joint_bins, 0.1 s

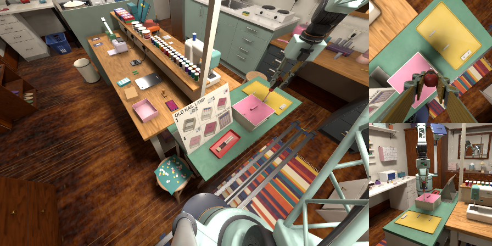R joints -4 38 90 0 52 -10, 864 62 1071, 1 0 -100, 24 -97 0, 31. Torso joints 149. Base. Camera 40 245 1565, 48 27 -83, 50 -87 0

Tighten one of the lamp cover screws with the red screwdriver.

128 128 127 130 129 158 0 128 128 128 128
